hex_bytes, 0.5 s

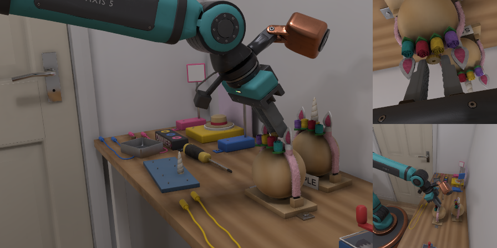R 153 206 814, 49 85 21, -41 0 91, 19. Base. Camera 352, -1 23 97, 100 6 0

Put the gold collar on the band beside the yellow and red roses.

823800843800800800FEF800800800
